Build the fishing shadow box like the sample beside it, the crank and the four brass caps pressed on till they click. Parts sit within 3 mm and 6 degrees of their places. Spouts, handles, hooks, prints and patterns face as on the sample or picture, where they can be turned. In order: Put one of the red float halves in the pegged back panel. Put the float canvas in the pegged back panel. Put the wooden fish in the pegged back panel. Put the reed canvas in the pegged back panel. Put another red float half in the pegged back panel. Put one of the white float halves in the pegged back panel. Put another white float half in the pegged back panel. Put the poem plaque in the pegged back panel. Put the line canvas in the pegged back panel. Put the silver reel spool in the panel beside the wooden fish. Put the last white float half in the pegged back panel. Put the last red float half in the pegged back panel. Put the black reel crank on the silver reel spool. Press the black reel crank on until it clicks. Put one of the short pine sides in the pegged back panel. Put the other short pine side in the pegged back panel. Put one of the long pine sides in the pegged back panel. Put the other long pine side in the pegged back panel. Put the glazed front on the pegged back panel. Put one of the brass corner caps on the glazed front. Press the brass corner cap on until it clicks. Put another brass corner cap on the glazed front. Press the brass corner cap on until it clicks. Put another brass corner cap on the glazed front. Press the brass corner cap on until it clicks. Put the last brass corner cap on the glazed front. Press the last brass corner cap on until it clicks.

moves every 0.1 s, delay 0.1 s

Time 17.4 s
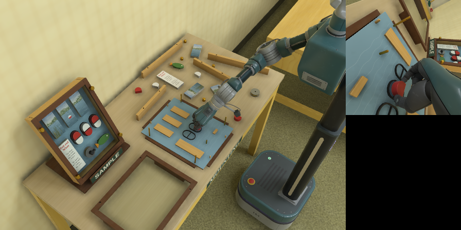C551 R531829496470592524436500423018t515524624i515570625m506545562r490543556l478542551e616773562

R501508499
R501508500
R501509501
R501508500
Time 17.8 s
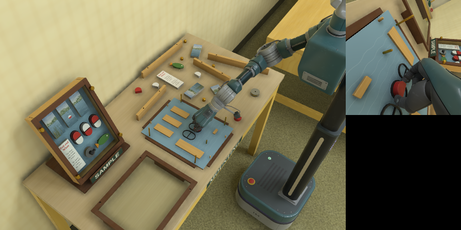C551 R531831496469592524437499423018t515524624i515569625m506545562r490543556l478542551e617773561

hold
R500505501
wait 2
R500504501t501508498i501491498
R500503501t499500500i500499500
R501502500500500500500t500499500i500501500
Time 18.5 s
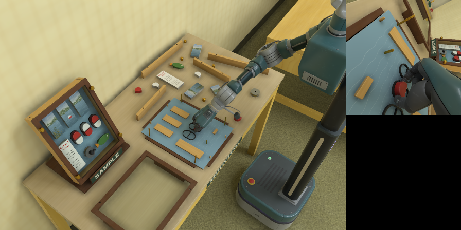C551 R531832495469592524437499423019t514523624i514569625m506545562r490543556l478542551e617774561

R501501500t500499500i500502500
R501499500t500499500i500502500
R501496500t500498500i500503500
R502486502t501492500i501509500m500499504r500500503l500499503
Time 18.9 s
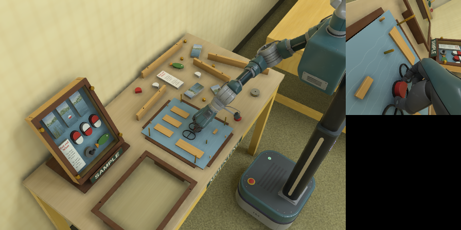C551 R531832496469592524437499423023t514521624i514572625m506545562r490543556l478542551e617774561

R505477507499501500500t501487500i500513500m500498507r500499504
R513475523498504498500t501486500i500513500m500499508r500498507l501498506
R520481541496508495500i500508500m500500506
R526488555494511492500t500496500m500500505r500500503l500500503e524500548
